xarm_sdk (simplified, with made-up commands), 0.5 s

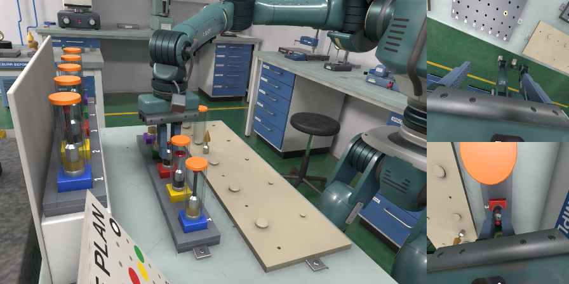R 569 -213 924, 0 0 -100, 100 1 0, 15. L 370 251 1159, 0 0 -100, 0 -100 0, 110. Base. Camera 794 304 1213, -49 -76 -42, -86 51 8
right.set_servo_cartesian([569.0, -213.4, 923.9, -179.8, -0.1, 90.4])
right.set_gripper_position(113)
left.set_servo_cartesian([370.3, 250.7, 1159.3, 180.0, -0.1, 0.0])
left.set_gripper_position(850)
base.move(0.0, 0.0, 0.0)

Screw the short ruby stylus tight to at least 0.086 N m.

right.set_servo_cartesian([568.6, -213.6, 922.8, -179.7, 0.1, 49.4])
right.set_gripper_position(81)
left.set_servo_cartesian([370.5, 250.5, 1158.9, 180.0, 0.0, 0.0])
